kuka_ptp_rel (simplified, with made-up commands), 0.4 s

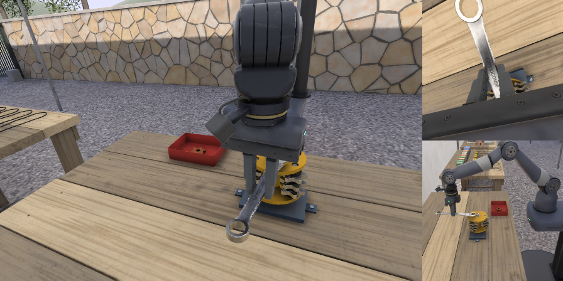R joints -16 56 48 0 75 21, 645 163 962, 0 0 -100, -9 -100 0, 19. Torso joints 519. Base. Camera 947 231 1210, -80 -39 -46, -41 91 -7

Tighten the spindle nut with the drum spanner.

PTP_REL {A1 -0.10, A2 -1.55, A3 2.99, A4 0.00, A5 -1.44, A6 0.11}
GRIP(8.6)
